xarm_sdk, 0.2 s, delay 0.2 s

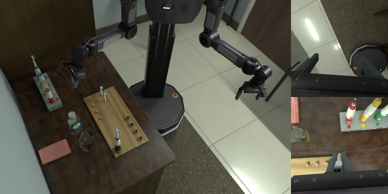R 335 -507 158, 14 -24 -96, -87 -49 0, 11. L 375 458 106, 0 0 -100, 0 -100 0, 110. Base. Camera 1217 -239 1256, -59 8 -80, 4 100 7
right.set_servo_cartesian([334.6, -506.8, 157.8, -179.8, -15.9, -60.4])
right.set_gripper_position(89)
left.set_servo_cartesian([375.4, 457.5, 105.7, 180.0, 0.1, 0.0])
left.set_gripper_position(850)
base.move(0.0, 0.0, 0.0)

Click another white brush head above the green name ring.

right.set_servo_cartesian([291.4, -609.7, 180.5, -180.0, -16.1, -60.5])
right.set_gripper_position(4)
left.set_servo_cartesian([375.4, 457.2, 105.9, 180.0, 0.1, 0.0])
